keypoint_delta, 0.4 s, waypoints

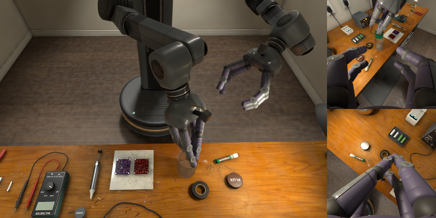R 99 530 288, 31 88 -36, -75 0 -66, 0, tips 22 26 173, 22 38 189, -22 9 184, -22 -8 183. L 232 473 446, -61 59 -53, -64 3 77, 75, tips 22 47 176, 22 -47 176, -22 -47 176, -22 47 176. Camera 1473, 1 77 64, 100 -1 0

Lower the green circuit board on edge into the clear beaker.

R504542497497503504497503504t500517488i500475497m499493498r500505498 L500500500t500500500i500500500m500500500r500500500
